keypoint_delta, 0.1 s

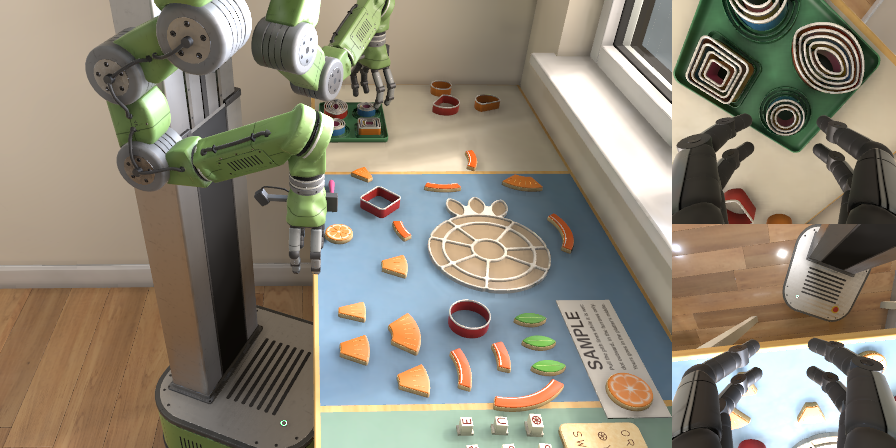R -38 757 923, 0 100 0, 5 0 100, 53, tips 18 -34 146, 18 35 146, -18 35 146, -18 -35 147. L 109 769 1617, 1 100 0, -59 0 81, 72, tips 18 44 146, 18 -44 147, -18 -44 147, -18 44 146. Base. Camera 825, 1 60 80, 100 -2 0

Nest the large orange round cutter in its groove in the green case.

R500500500500500496501500505t500500500i500500500m500499500r500500500 L531497521487500497514501508t500501500i500499500m500499500r500501500
